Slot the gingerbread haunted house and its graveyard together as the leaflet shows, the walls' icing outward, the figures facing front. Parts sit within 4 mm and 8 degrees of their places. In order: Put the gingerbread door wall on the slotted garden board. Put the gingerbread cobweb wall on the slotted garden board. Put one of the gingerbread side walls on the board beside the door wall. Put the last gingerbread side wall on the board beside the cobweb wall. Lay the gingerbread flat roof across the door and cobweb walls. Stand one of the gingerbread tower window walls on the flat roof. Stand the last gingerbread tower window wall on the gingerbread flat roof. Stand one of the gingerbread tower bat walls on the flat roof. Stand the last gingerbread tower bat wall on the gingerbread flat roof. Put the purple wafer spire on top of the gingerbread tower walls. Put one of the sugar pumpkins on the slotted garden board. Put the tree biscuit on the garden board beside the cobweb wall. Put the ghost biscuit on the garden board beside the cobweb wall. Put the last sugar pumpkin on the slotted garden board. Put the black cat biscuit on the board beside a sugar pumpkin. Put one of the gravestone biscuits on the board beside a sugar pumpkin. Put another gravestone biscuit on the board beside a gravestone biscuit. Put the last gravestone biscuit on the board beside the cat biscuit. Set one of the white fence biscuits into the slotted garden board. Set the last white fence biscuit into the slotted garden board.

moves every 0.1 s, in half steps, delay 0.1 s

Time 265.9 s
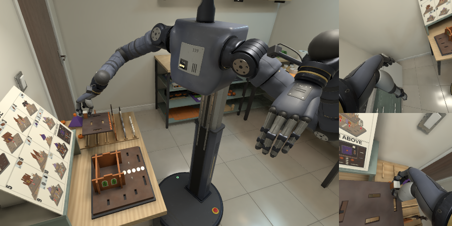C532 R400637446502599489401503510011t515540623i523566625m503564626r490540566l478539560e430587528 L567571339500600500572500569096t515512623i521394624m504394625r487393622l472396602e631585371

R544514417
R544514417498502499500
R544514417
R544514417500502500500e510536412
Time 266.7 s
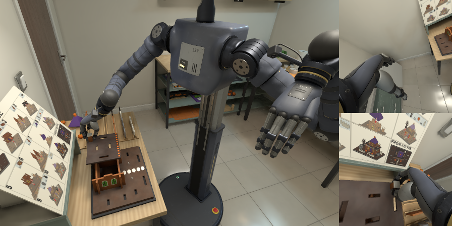C532 R417643412502599489401504512011t515540623i523566625m503564626r490540566l478539560e434604495 L567571339500600500572500569096t515512623i521394624m504394625r487393622l472396602e631585371

R524508456
R517506468
R510506477
R508506483
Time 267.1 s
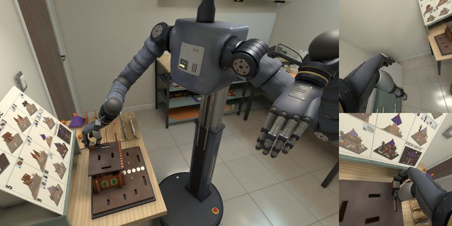C532 R423645402502599489401503513011t515540623i523566625m503564626r490540566l478539560e438607484 L567571339500600500572500569096t515512623i521394624m504394625r487393622l472396602e631585371

R505502491
hold
hold
hold
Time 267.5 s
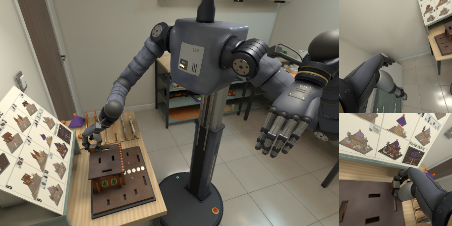C532 R424646399502599489401503513011t515540623i523566625m503564626r490540566l478539560e439607481 L567571339500600500572500569096t515512623i521394624m504394625r487393622l472396602e631585371

R500502503
R499508502500500497500
R498510499
R498510499501498498500
R498510499
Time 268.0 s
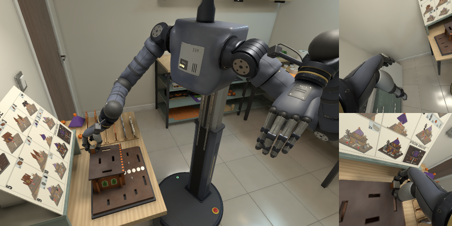C532 R424647400503599489401504513011t515540623i523566625m503564626r490540566l478539560e439608482 L567571339500600500572500569096t515512623i521394624m504394625r487393622l472396602e631585371

R500510500500498497500
R500510500e496496502
R497510500
R498510499
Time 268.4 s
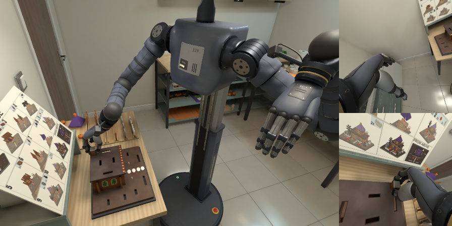C532 R424650399504599490401505512011t515540623i523566625m503564626r490540566l478539560e439607482 L567571339500600500572500569096t515512623i521394624m504394625r487393622l472396602e631585371

R500512500
R502510501
R502510501
R500508500
